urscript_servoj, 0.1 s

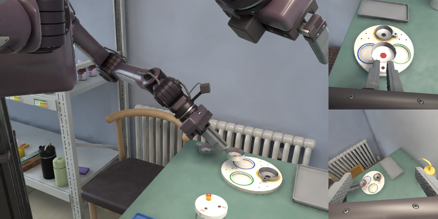R joints 86 117 -58 116 -56 29 -82, 432 -460 402, 77 32 -56, 27 -95 -17, 110. L joints 41 10 -74 93 -15 -52 -121, 496 -198 70, 58 -52 -63, -66 -75 0, 11. Torso joints 767. Camera 121 -820 473, 29 88 -38, 95 -31 1
servoj([1.5005, 2.0494, -1.0159, 2.0200, -0.9846, 0.5146, -1.4270]) # right
rq_move(0) # right
servoj([0.7167, 0.1682, -1.2888, 1.6181, -0.2535, -0.9021, -2.1056]) # left
rq_move(229) # left
set_torso([0.767])

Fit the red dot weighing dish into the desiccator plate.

servoj([0.7347, 0.1632, -1.2611, 1.5459, -0.2827, -0.8375, -2.1069]) # left
rq_move(235) # left
